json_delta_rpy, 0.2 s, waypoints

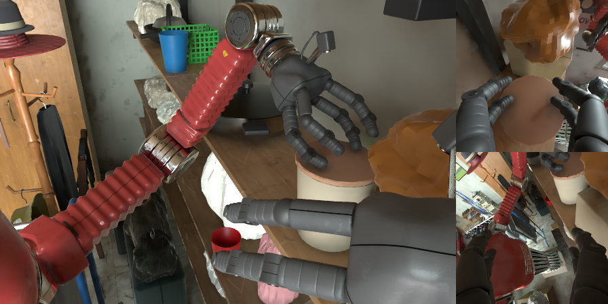R 336 -72 1745, -10 75 -65, 87 -25 -42, 126, tips 18 -74 147, 18 74 147, -18 74 147, -18 -74 147. L 511 124 1723, 28 -77 -57, -94 -34 0, 66, tips 18 41 147, 18 -41 147, -18 -41 146, -18 41 146. Camera 199 -243 1961, 30 82 -49, 94 -34 0

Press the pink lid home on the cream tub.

{"right": {"position": {"x": 3.9, "y": 1.4, "z": -0.4}, "rotation": {"roll": 0.0, "pitch": 0.1, "yaw": 0.0}}, "left": {"position": {"x": 3.6, "y": -1.2, "z": -5.8}, "rotation": {"roll": 1.5, "pitch": 0.5, "yaw": -0.1}, "grip": 0.53, "thumb": {"thumb_x": 0.0, "thumb_y": 0.0, "thumb_z": 0.1}, "index": {"index_x": 0.0, "index_y": 0.1, "index_z": 0.1}, "middle": {"middle_x": 0.0, "middle_y": -0.6, "middle_z": 1.5}, "ring": {"ring_x": 0.0, "ring_y": -0.2, "ring_z": 1.3}}}
